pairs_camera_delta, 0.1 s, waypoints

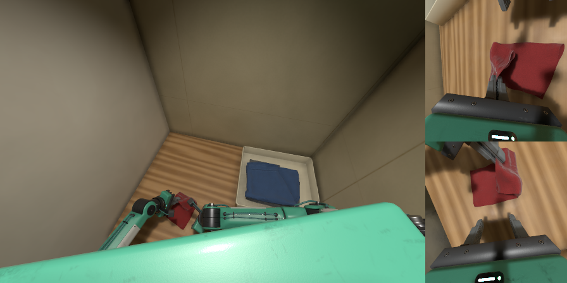R -70 374 767, -32 43 84, 49 -69 54, 60. L -184 306 836, 46 15 88, -39 92 4, 2. Base. Head -9 52. Camera 906, 0 -62 -79

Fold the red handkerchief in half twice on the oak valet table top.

R: position x=+0 y=+1 z=+0 rotation rx=-0.5 ry=+0.5 rz=-0.3 | L: position x=-4 y=+6 z=-2 rotation rx=+0.2 ry=+0.2 rz=-0.1 grip=+2 | base forward=+0 left=+0 turn_left=+0.0 | head pan=+0.1 tilt=+0.2
